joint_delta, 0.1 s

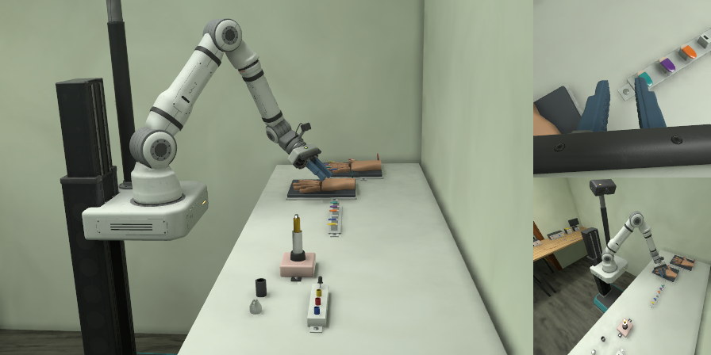R joints -41 34 121 90 -48 -31, 553 209 101, 70 -38 -60, -48 -87 -1, 25. Torso joints 494. Base. Camera 661 -1678 581, -15 96 -25, 99 14 -4

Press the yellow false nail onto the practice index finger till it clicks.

R577463589300549584500
